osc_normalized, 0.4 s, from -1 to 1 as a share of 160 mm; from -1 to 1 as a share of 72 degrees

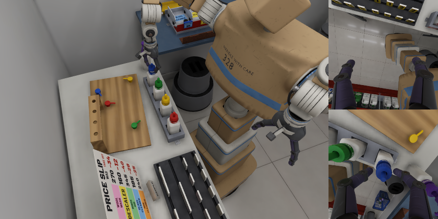R 279 -378 1004, 0 0 -100, 11 -99 0, 45, tips 0 -31 146, 0 30 147. L 248 289 1206, 0 0 -100, 0 -100 0, 126, tips 0 75 146, 0 -74 147. Base. Camera 717 364 1876, -32 -46 -83, -82 57 0

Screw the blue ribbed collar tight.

[-0.001, 0.001, 0.000, 0.006, -0.001, 0.576, 0.48, 0.000, 0.046, 0.000, 0.000, -0.041, 0.000, 0.000, 0.000, 0.000, 0.000, 0.000, 0.000, -1.00, 0.000, 0.000, 0.000, 0.000, 0.000, 0.000, 0.000, 0.000, 0.000]
